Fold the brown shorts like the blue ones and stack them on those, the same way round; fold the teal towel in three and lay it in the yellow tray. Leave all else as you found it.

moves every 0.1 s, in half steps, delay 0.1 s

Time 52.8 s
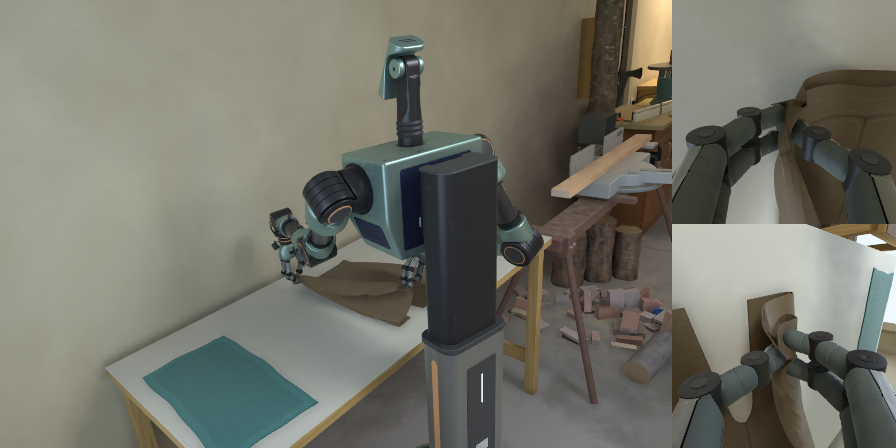C521 R543698616453569446454428448000t500494642i512507645m488507644e625661589 L445704660507599508565490575001t500511645i512493646m488493646e474644583

hold
R500498497
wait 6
B501498500
B503489500
L499498498 B507476500
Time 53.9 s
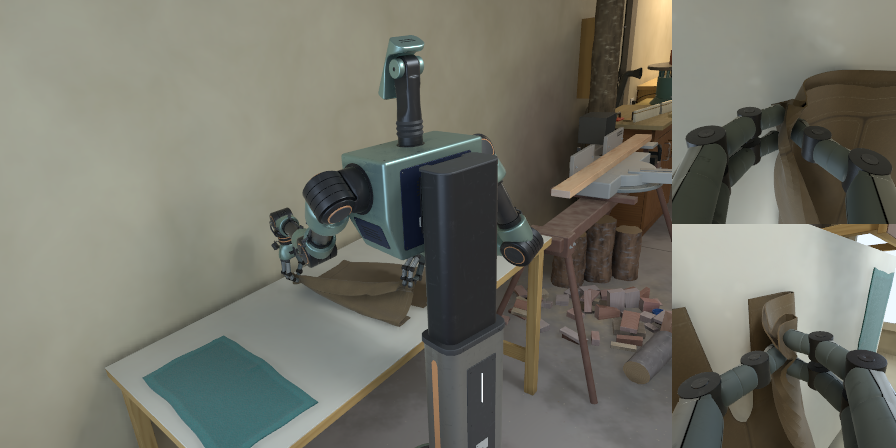C521 R543698616453570446454428448000t500494642i512507645m488507644e625661590 L445704660507599508565489575001t500511645i512493646m488493646e475644583

B512463500
B515452500
B517444500
B518442500
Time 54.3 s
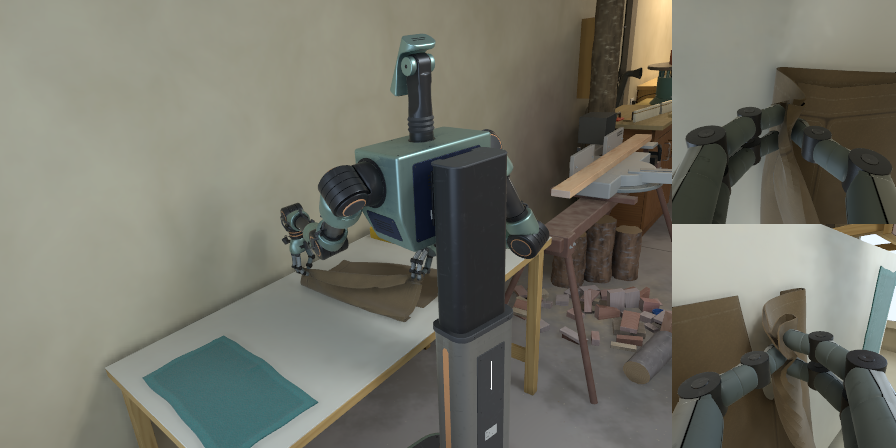C521 R554698630453570446454428448000t500494642i512507645m488507644e634661602 L456704674507599508565489575001t500511645i512493646m488493646e484644595

B519441500
B518445500
B516449500
B513457500
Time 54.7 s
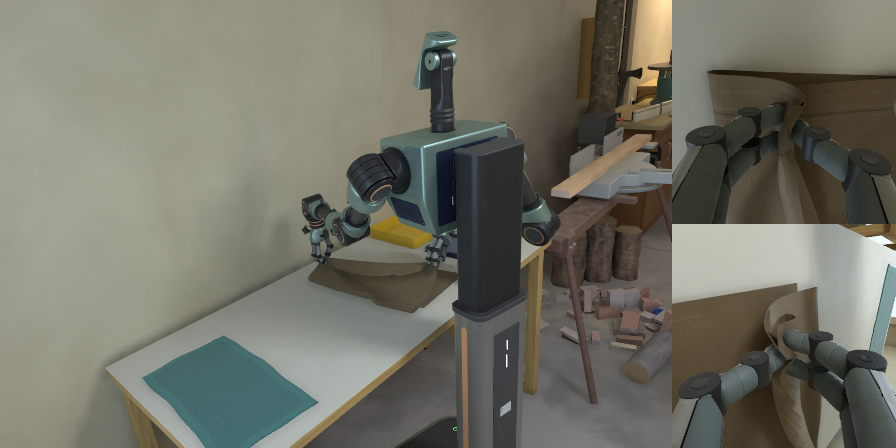C521 R571698651453569446454428448000t500494642i512507645m488507644e651661622 L473704694507599508565490575001t500511645i512493646m488493646e500644615

B509469500
B506482500
hold
hold
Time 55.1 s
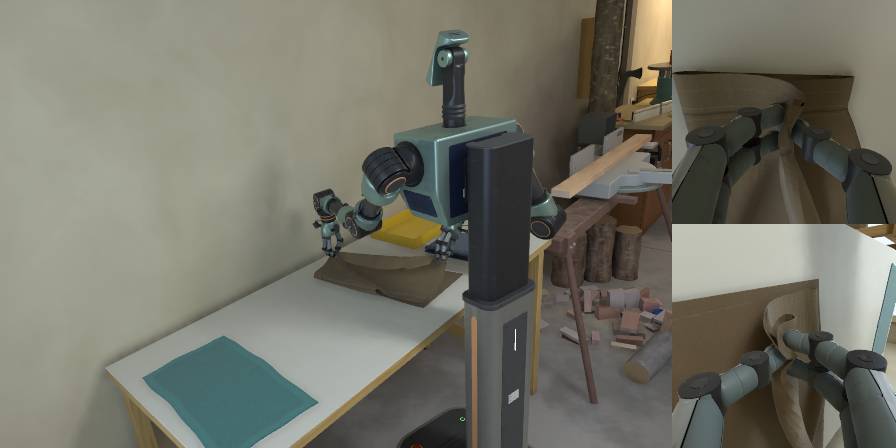C521 R579698661453569445455428448000t500494642i512507645m488507644e660662633 L481704704506600507566490575001t500511645i512493646m488493646e510644626

hold
hold
hold
hold
